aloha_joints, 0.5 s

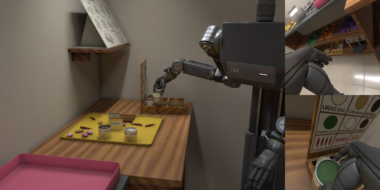R joints -52 2 83 113 48 -60 40, -8 -629 125, 35 -4 -94, -13 -99 -1, 34, tips 12 7 105, 13 69 105, 5 38 52, -8 35 47, -18 35 43. L joints -7 54 -58 135 -16 -67 68, 267 150 4, 0 0 -100, -98 18 0, 81, tips 13 10 103, 18 -89 104, 3 -90 105, -11 -90 102, -24 -88 86. Torso joints 832. Base. Camera 1141 583 521, -63 -74 -24, -76 65 0
[-0.119, 0.934, -1.020, 2.355, -0.274, -1.164, 1.181, 1.00, 0.013, 0.010, 0.103, 0.018, -0.089, 0.104, 0.003, -0.090, 0.105, -0.011, -0.090, 0.102, -0.024, -0.088, 0.086, -0.910, 0.043, 1.448, 1.981, 0.832, -1.041, 0.699, 0.43, 0.012, 0.007, 0.105, 0.013, 0.069, 0.105, 0.005, 0.038, 0.052, -0.008, 0.035, 0.047, -0.018, 0.035, 0.043, 0.832, 0.000, 0.000, 0.000]

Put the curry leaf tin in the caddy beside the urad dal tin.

[-0.120, 0.934, -1.021, 2.352, -0.276, -1.161, 1.182, 1.00, 0.013, 0.010, 0.103, 0.018, -0.089, 0.104, 0.003, -0.089, 0.105, -0.011, -0.090, 0.102, -0.024, -0.088, 0.086, -0.895, 0.009, 1.521, 1.904, 0.915, -1.027, 0.547, 0.24, 0.013, 0.023, 0.104, 0.014, 0.054, 0.104, 0.005, 0.038, 0.052, -0.008, 0.035, 0.047, -0.018, 0.035, 0.043, 0.832, 0.000, 0.000, 0.000]
